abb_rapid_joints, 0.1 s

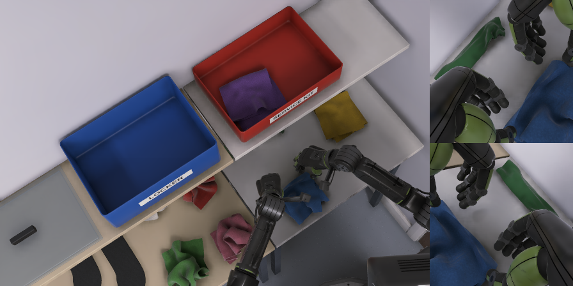R joints 22 20 -23 95 32 -70 3, 516 -129 52, -4 11 -99, 92 40 0, 26, tips 15 26 124, 21 67 125, 4 67 125, -12 68 122, -27 70 109. L joints 46 18 -65 86 32 -60 38, 518 -16 50, -6 -11 -99, -91 42 1, 25, tips 15 -27 125, 21 -67 125, 4 -67 125, -12 -68 121, -28 -70 109. Torso joints 470. Base. Camera 51 321 1932, 36 -13 -92, -55 -83 -10
T_ROB_R: MoveAbsJ [22.1,19.6,-23.5,95.1,31.8,-69.8,3.4], vmax, fine, tool0;
T_ROB_R: g_MoveTo 26.0;
T_ROB_R: Set_thumb [15.0,26.2,124.1];
T_ROB_R: Set_index [20.8,67.3,125.1];
T_ROB_R: Set_middle [4.2,67.1,125.0];
T_ROB_R: Set_ring [-12.5,68.2,121.6];
T_ROB_R: Set_little [-27.2,70.0,109.4];
T_ROB_L: MoveAbsJ [45.7,18.0,-64.7,85.9,32.1,-59.6,38.1], vmax, fine, tool0;
T_ROB_L: g_MoveTo 25.5;
T_ROB_L: Set_thumb [14.8,-26.5,124.5];
T_ROB_L: Set_index [20.7,-66.7,124.9];
T_ROB_L: Set_middle [4.1,-67.3,125.1];
T_ROB_L: Set_ring [-12.2,-68.0,121.3];
T_ROB_L: Set_little [-27.6,-70.3,109.1];
Set_torso [469.5];
Set_base [0.0,0.0,0.0];

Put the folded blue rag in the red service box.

T_ROB_R: MoveAbsJ [22.0,19.1,-23.8,93.4,31.5,-68.3,2.8], vmax, fine, tool0;
T_ROB_R: g_MoveTo 26.1;
T_ROB_R: Set_thumb [15.3,26.5,123.9];
T_ROB_R: Set_index [20.7,67.4,125.1];
T_ROB_R: Set_middle [4.2,67.0,125.0];
T_ROB_R: Set_ring [-12.5,68.1,121.6];
T_ROB_R: Set_little [-27.2,70.7,109.4];
T_ROB_L: MoveAbsJ [45.2,17.6,-65.0,84.2,32.2,-57.9,37.0], vmax, fine, tool0;
T_ROB_L: g_MoveTo 25.3;
T_ROB_L: Set_thumb [14.6,-26.3,124.2];
T_ROB_L: Set_index [20.6,-66.9,124.9];
T_ROB_L: Set_middle [4.1,-67.2,125.1];
T_ROB_L: Set_ring [-12.2,-67.9,121.4];
T_ROB_L: Set_little [-27.5,-70.1,109.1];
Set_base [-0.1,0.0,0.0];
